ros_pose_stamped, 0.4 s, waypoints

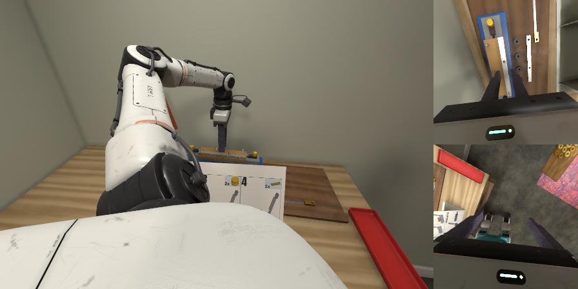R 435 -72 460, 0 0 -100, 0 -100 0, 128. L 228 731 145, 0 0 -100, -36 -93 0, 30. Base. Head 80 32. Camera 86 88 566, 15 83 -53, 98 -18 0
right_pose: {position: {x: 0.4347, y: -0.0718, z: 0.4602}, orientation: {x: -1.000, y: 0.000, z: 0.000, w: 0.000}}
right_gripper: {position: 0.1280}
left_pose: {position: {x: 0.2279, y: 0.7310, z: 0.1446}, orientation: {x: 0.983, y: -0.183, z: 0.001, w: 0.001}}
left_gripper: {position: 0.0300}
base: {forward: 0.0000, left: 0.0000, turn_left: 0.000}
head: {pan: 1.389, tilt: 0.560}

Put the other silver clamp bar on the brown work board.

right_pose: {position: {x: 0.4347, y: -0.0720, z: 0.4601}, orientation: {x: -1.000, y: 0.000, z: 0.000, w: 0.000}}
left_pose: {position: {x: 0.2274, y: 0.7314, z: 0.1113}, orientation: {x: 0.984, y: -0.179, z: 0.000, w: 0.000}}
base: {forward: -0.0001, left: -0.0001, turn_left: 0.000}
